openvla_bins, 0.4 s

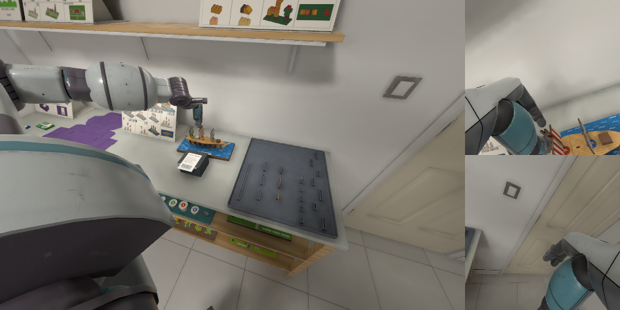R 556 38 167, 0 72 70, 74 -47 49, 119, tips 21 -14 152, 30 130 154, 6 130 155. L -177 -176 834, 2 67 74, -3 74 -67, 9, tips 21 -37 154, 23 -78 155, 9 -54 92. Base. Head 48 44. Camera 640, 0 -72 -69

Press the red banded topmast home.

128 128 128 128 128 128 255 128 128 128 128 128 128 128 128 128 127 117 115 130 133 133 20 128 128 128 128 128 128 128 128 128 128 128 128 128 128
